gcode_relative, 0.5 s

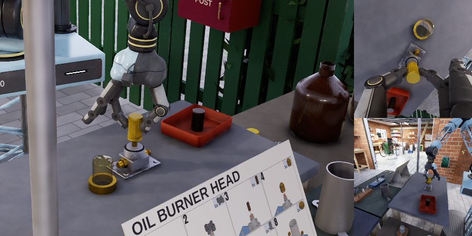R 466 163 118, -4 -3 -100, -75 -66 4, 24, tips 0 -25 174, 30 102 174, 0 22 177, -30 94 176. Camera 1458 -407 688, -74 51 -44, 54 84 7

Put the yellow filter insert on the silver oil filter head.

G91 G1 X0.2 Y0.1 Z-14.3 A0.0 B0.0 C0.0 S8.9
